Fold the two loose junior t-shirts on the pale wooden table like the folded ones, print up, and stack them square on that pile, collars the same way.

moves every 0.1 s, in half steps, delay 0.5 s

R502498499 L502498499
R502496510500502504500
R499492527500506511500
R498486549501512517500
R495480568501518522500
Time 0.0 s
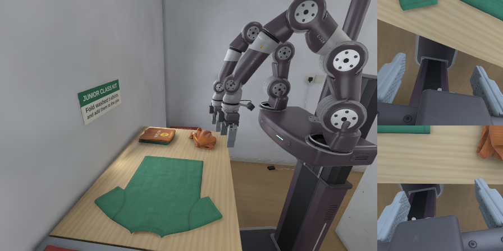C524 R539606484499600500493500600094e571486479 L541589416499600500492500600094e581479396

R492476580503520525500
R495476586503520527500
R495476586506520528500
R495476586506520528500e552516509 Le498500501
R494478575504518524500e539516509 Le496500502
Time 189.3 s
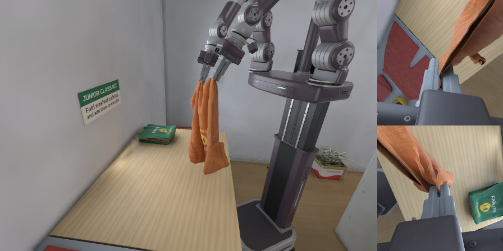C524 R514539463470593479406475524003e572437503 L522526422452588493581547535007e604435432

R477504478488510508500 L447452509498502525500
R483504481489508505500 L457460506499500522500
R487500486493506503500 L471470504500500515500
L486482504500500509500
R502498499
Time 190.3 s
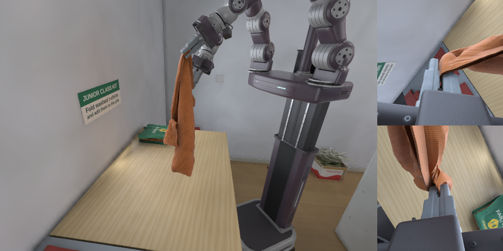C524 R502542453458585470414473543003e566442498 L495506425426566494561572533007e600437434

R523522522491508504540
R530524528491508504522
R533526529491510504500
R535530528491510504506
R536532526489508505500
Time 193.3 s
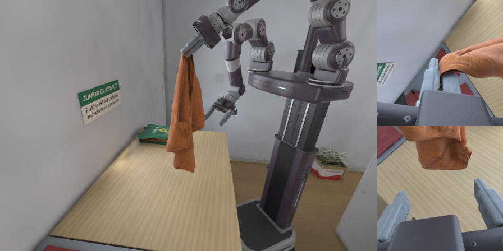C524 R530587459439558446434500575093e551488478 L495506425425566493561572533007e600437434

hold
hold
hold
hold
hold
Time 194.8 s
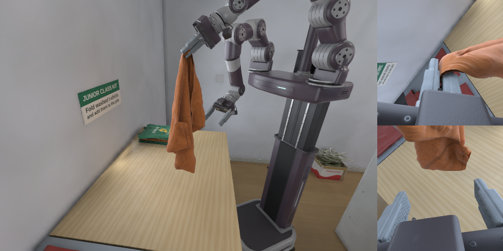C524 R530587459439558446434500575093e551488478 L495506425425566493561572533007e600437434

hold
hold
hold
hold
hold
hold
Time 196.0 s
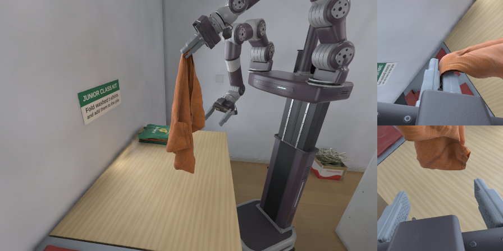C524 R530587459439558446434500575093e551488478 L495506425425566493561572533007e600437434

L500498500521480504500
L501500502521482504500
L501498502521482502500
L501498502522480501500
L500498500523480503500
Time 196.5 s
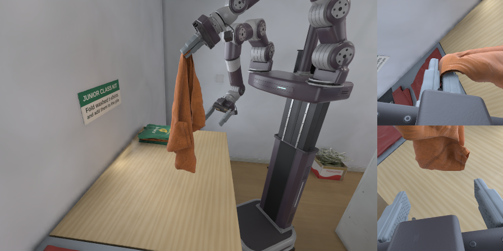C524 R530587459439558446434500575093e551488478 L495506425425566494555567549007e600437434

L502498499521480504500
L503496501521482502500
L501496502521482502500
L501498502521480502500
L501498502521480502500
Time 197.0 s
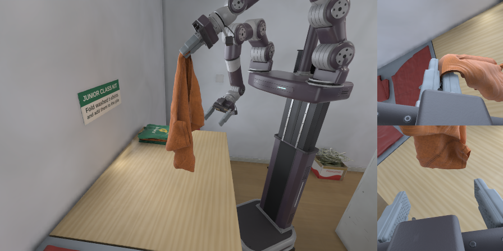C524 R530587459439558446434500575093e551488478 L494506425425566494543556571007e599437434

L501498502523482503500
L503498501523482503500
L502498499521480502500
L500498500521480502500
L501498502521480504500
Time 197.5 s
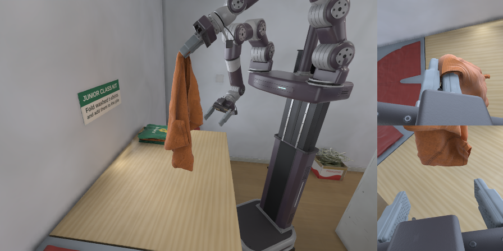C524 R530587459439558446434500575093e551488478 L494506425425566493528541587007e599437433

L501498502521482504500
L501498502521482502500
L503498501521480502500
L503498501521480504500
L501498502523482503500
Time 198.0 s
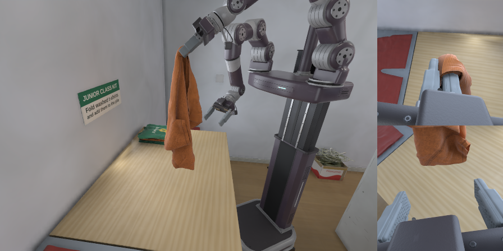C524 R530587459439558446434500575093e551488478 L493506424425566493511522597007e598438433

L501498502522482501500
L500498500521482502500
L500498500521482502500
L503498501517484503500
L503496501512488501500
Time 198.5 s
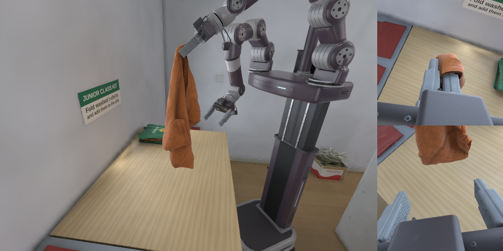C524 R530587459439558446434500575093e551488478 L493506424425566493493502600007e598438433

L503496503507494501500
hold
L503498501
hold
hold
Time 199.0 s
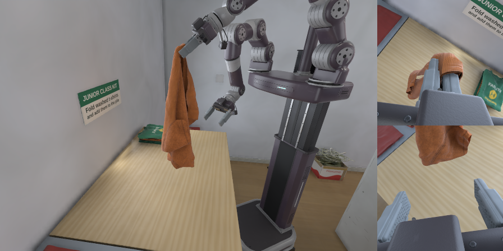C524 R530587459439558446434500575093e551488478 L493507424425566494478484596007e598438433

hold
hold
hold
hold
hold
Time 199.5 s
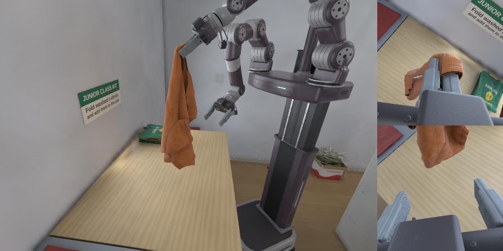C524 R530587459439558446434500575093e551488478 L493506424425566494476482595007e598438433

hold
hold
hold
hold
hold
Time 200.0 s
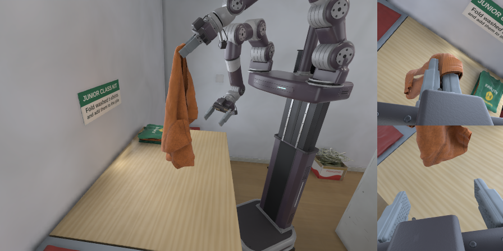C524 R530587459439558446434500575093e551488478 L493506424425566494476482596007e598438433

hold
hold
hold
hold
R497492499499502503500
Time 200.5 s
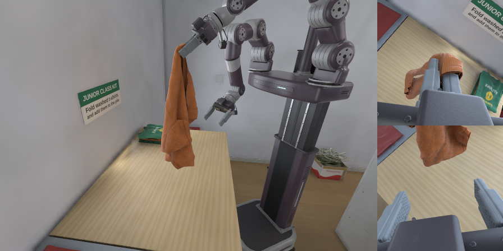C524 R530587459439558446434500575093e551488478 L493506424425566494476482596007e598438433

R491482495497502503495
R486474489494502507500
R481470487493502510494
R477468484492502510500
R474468481492502510494
R474470481492502510500e497492493
R475472478490504511493
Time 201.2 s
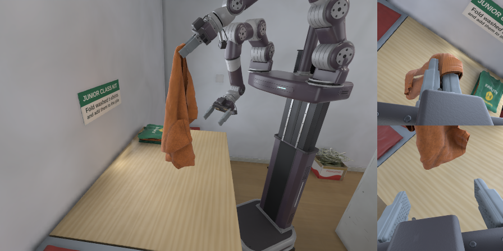C524 R529585459438556446435500576089e551487478 L493506424425566494476482596007e598438433

R475476478490504511500
R473478479492502510496
R479482483493502510500
R485488487494502507500
R493494494
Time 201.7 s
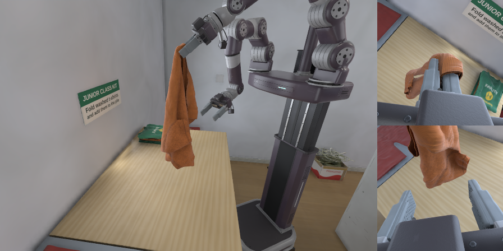C524 R522577454432547443436500577077e552483478 L493506424425566494476482596007e598438433

R499496498
hold
hold
hold
hold
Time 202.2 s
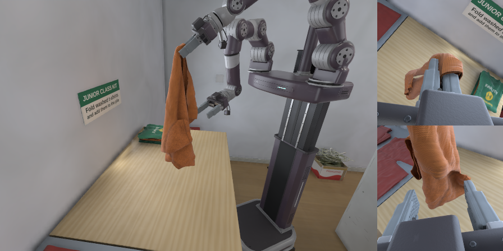C524 R516573449427537442438500578066e552484476 L493506424425566494476482596007e598438433

R503500501
R503502501
R503502501
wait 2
R504498498500508500500
R507498492501516502497
R509496487501524502500
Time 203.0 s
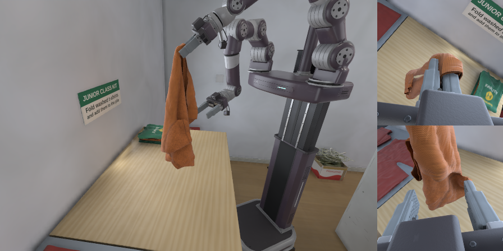C524 R515573449427536442438500578066e552484476 L493506424425566494476482596007e598438433

R510494484501530502500
R510494482501534502500
R507496481501536502496
R505496482500536500500
R503496483500536500500
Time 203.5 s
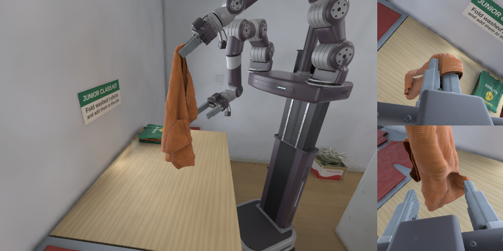C524 R516573448424536446442500582063e555484473 L493506424425566494476482596007e598438433

R499496483500536500500
R499496483502534499500
R499496483500534500500
R500496485501536502497
R500496485501536502500
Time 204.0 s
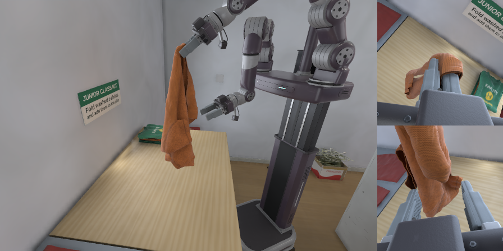C524 R518572443411536471469500595059e570483461 L493506424425566494476482596007e598438433

R499496487500534500500
R497496488500534500500
R495494489500534500500
R495494489500534500500
R493494490501534502500
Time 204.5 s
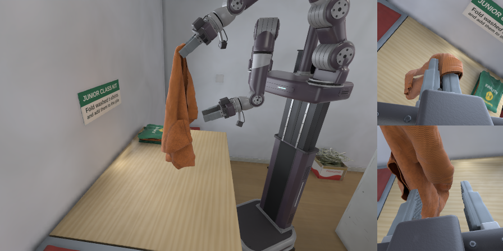C524 R517572438407536502502500600056e578485454 L493506424425566494476482596007e598438433

R491496491499534503500
R490496492498534501500
R488496497500534500500
R486498502500532500500
R480502514498522501500
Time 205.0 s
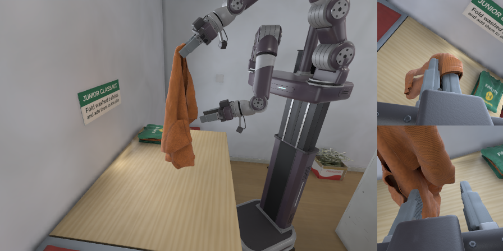C524 R516571433412536531533500594056e579493451 L493506424425566494476482596007e598438433

R473504523499512503500
R471506528501504502500
R474506529500502500500
R480506524500502500500
R487502519
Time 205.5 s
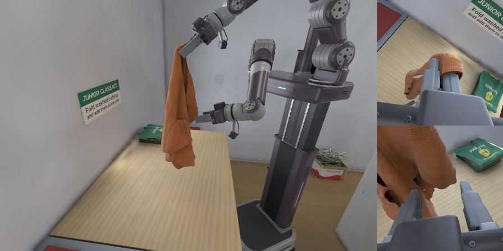C524 R513570431426536557561499579056e576509450 L493506424425566494476482595007e598438433

R494500511
hold
hold
hold
hold
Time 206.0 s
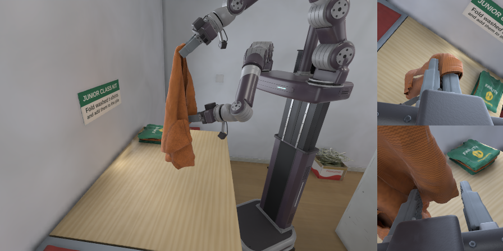C524 R505572437430536562566500575056e570512452 L493506424425566494476482596007e598438433

hold
hold
hold
R502498504
hold
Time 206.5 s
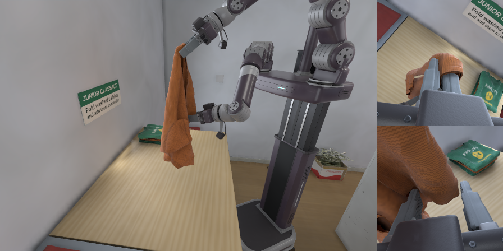C524 R504573438430536562566500575056e570512452 L493506424425566494476482596007e598438433

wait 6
R502498499498502501500
R501496497
R501496493
R500494491
R498496490
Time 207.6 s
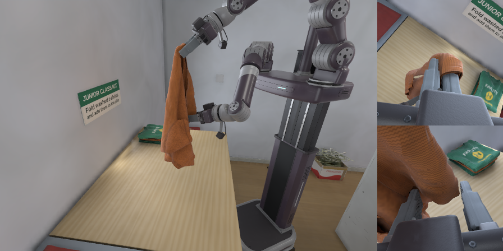C524 R504573438430536562566500575056e570512452 L493506424425566494476482596007e598438433

R494498492
R496498495
R497498499500500500497
R498498501
hold
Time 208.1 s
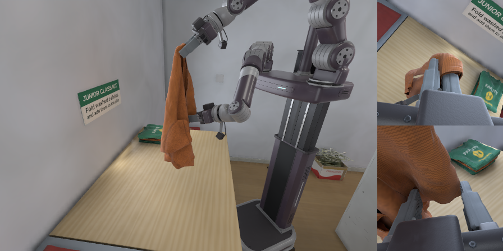C524 R504572436431536562567500574056e570515452 L493506424425566494476482596007e598438433

hold
hold
hold
R502498504500500500503
hold
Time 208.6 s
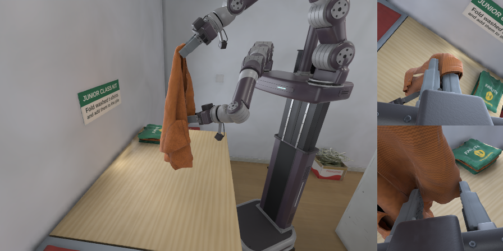C524 R503572434431536562567500574053e570520453 L493506424425566494476482596007e598438433

hold
R503498503500500500497
hold
hold
hold
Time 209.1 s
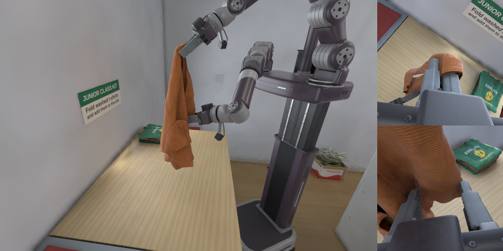C524 R503572434431536562567500574056e570520453 L493506424425566494476482596007e598438433

hold
hold
R502498504498500501503
hold
R502496504500500500500
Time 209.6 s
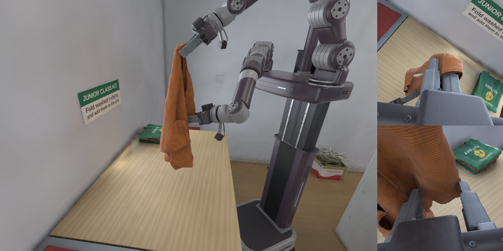C524 R503572434431536562567500574053e570520453 L493506424425566494476482596007e598438433

R502496504500500500497
hold
hold
hold
hold
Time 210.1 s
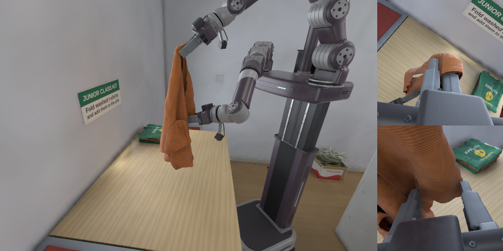C524 R503572434431536562567500574056e570520453 L493506424425566494476482596007e598438433

hold
R502498504500500500503
hold
hold
R502498504500500500497
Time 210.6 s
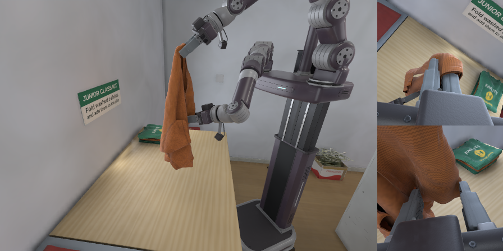C524 R503572434431536562567500574053e570520453 L493506424425566494476482596007e598438433

hold
hold
hold
hold
hold
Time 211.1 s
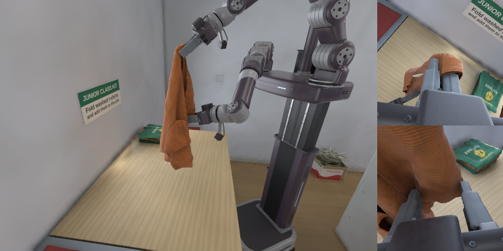C524 R503572434431536562567500574056e570520453 L493506424425566494476482596007e598438433

R503498503500500500503
hold
R502498504500500500497
hold
hold
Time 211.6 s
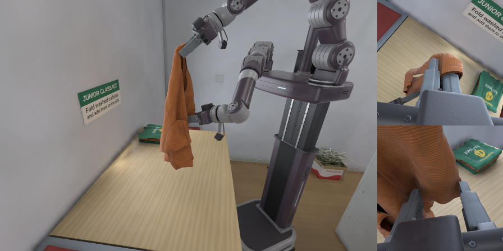C524 R503572434431536562567500574053e570520453 L493506424425566494476482596007e598438433

hold
hold
hold
hold
R503496503500500500503
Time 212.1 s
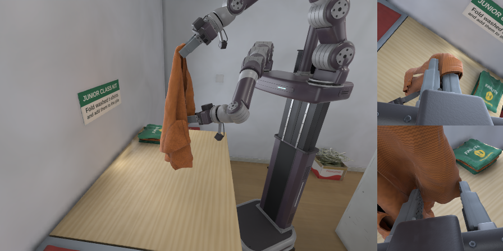C524 R503572434431536562567500574053e570520453 L493506424425566494476482596007e598438433

R503496503500500500503
R502498504498500501497
hold
R502498504500500500500
hold
hold
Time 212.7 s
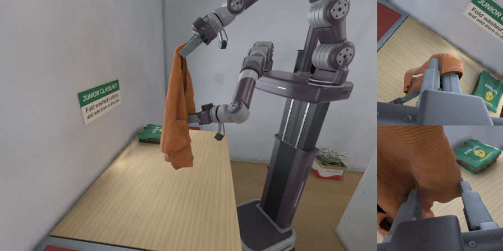C524 R503572434431536562567500574056e570520453 L493506424425566494476482596007e598438433

hold
R502498504500500500503
R502498504500500500503
R502496504500500500497
hold
hold
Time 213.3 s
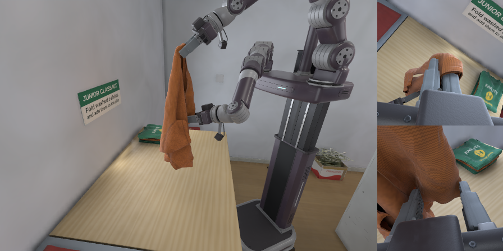C524 R503572434431536562567500574053e570520453 L493506424425566494476482596007e598438433

hold
hold
hold
hold
hold
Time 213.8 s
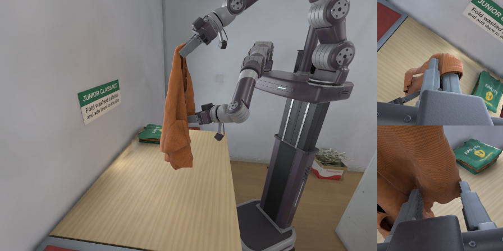C524 R503572434431536562567500574054e570520453 L493506424425566494476482596007e598438433

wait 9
R504498505500500500503
L499498507500498500500
L494498511500496500500
R504498505 L489498518500494500500
R505498506498500501503 L486500522500492500500
R504498509 L487498524500490500500
R505498511 L489498525500490500500
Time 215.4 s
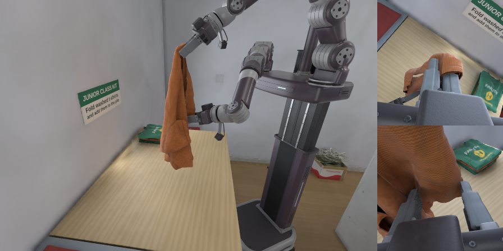C524 R503572434431536562567500574057e570520453 L493506424425566494476482595007e598438433

R505498511 L496498526500488500500
R506498513 L499498527500486500500
R505496515 L501498526500484500500
R504498518 L503498525498482501500
R503498521 L503498525498482501500
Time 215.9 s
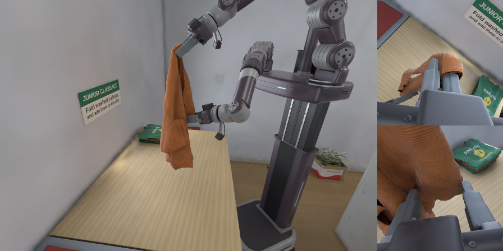C524 R503572435431536562567501574060e570518453 L489506428426566488469482594007e595440436

R503496525 L501496526501484502500
R502498528 L501498526500484500500
R502498528500500500500 L503498525500484500500
R502498528 L504498524500486500500
R503498527 L505498522498486501500
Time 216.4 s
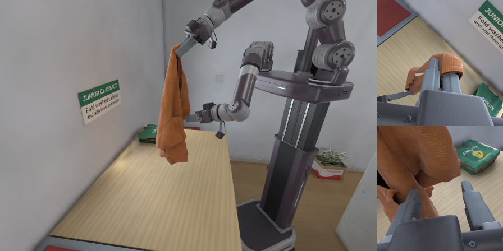C524 R504572438431536562567501574060e569512453 L488507434428566478456483588007e593441441

R503498527500500500500 L505498522498486501500
R503496527 L505498520500488500500
R502498523 L503498516500492500500
R501498517 L504498514500494500500
R502498510
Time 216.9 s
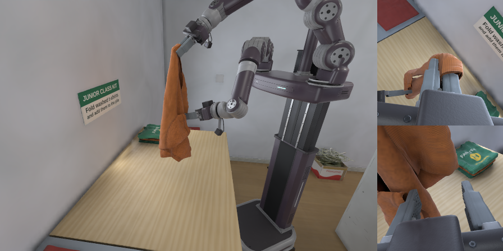C524 R504572445430536562567501574060e568505453 L488506440432566468444482581007e591444446

hold
hold
hold
hold
L503500501
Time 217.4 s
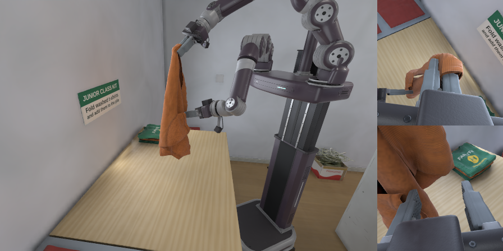C524 R504572451430536562567501575060e567500455 L489506444435566462437483576007e589446450

L503502503
hold
hold
L503498501
hold
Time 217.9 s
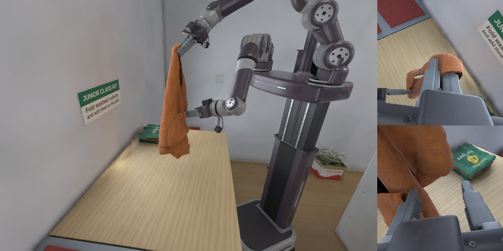C524 R504572451430536562567500574060e567500455 L489506444435566462437483576007e589446450

hold
hold
hold
hold
hold
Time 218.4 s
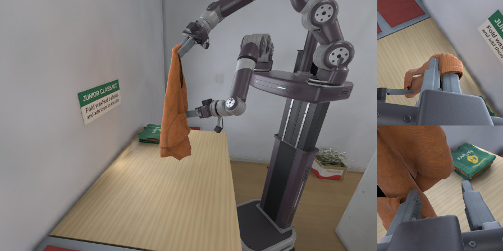C524 R504572451430536562567500574060e567500455 L489507444435566462437483576007e589446450

hold
hold
hold
hold
hold
hold
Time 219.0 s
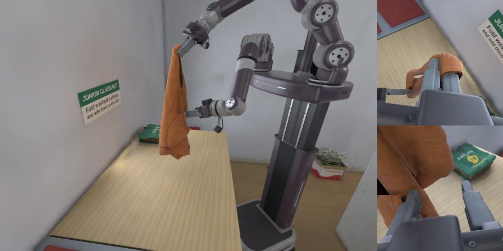C524 R504572451430536562567500574060e567500455 L489507444436566462437483576007e589446450

hold
hold
R507498501500494500500 L502498499
R513498501500486500500 L501498497501504502500
R518496501500480500500 L500496496501508502500
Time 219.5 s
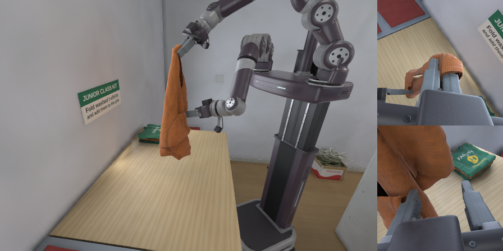C524 R504572451430536562567500574060e567500455 L489507444435566462437483576007e589446450

R522496501500474500500 L502496495500508500500
R525496502500472500500 L501496493500508500500
R524496505500472500500 L499496494500510500500
R521496504500472500500 L499498494500510500500
R520496504499472498500 L499498494500510500500
R520496504499472498500 L502498495501510502500
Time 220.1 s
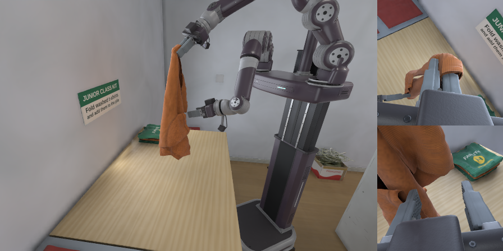C524 R506572451424536554558500582060e569496454 L488507443434566464440482578007e590445449

R519496507500472500500 L502496495501510502500
R519498507500472500500 L504496494500510500500
R519498509500472500500 L504498494500510500500
R518496511500472500500 L502498495500512500500
R517496512500472500500 L502496495500512500500
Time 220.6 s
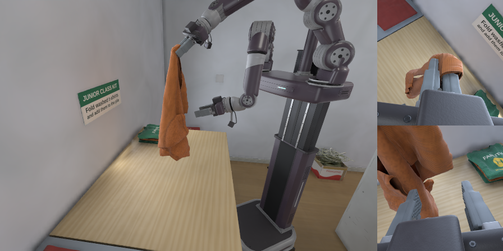C524 R512571451412536531534500594060e573488455 L488507441431566470447482583007e591444446

R515498513500472500500 L504496494501512502500
R516498515500470500500 L503496492501512502500
R514496516500470500500 L504498494500512500500
R509496516500472500500 L504498494500510500500
R506498513500472500500 L504498494500510500500
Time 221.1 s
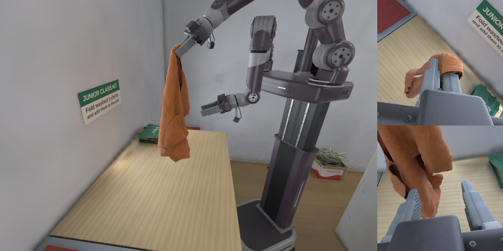C524 R517571453407536507508500600060e575483458 L488507439428566478456482588007e592443444

R503498512500472500500 L502498495500510500500
R503498512500472500500 L502498495500510500500
R503498512499470498500 L504498494500510500500
R505498511499470498500 L506498493500510500500
R505496511498472501500 L504496494498510501500
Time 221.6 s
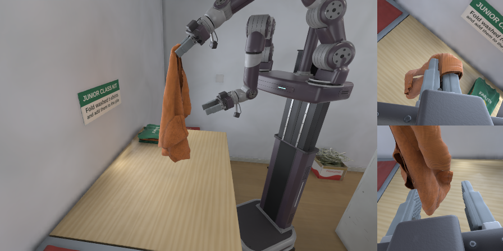C524 R519571457409536482481500598060e572482462 L488506437426566485466482592007e594441441

R505498511498472501500 L504498494500510500500
R505498511500472500500 L504498494500508500500
R504498509500476500500 L504498494500506500500
R503496507498482501500 L503498497499506503500
R502498504498490501500 L504496498
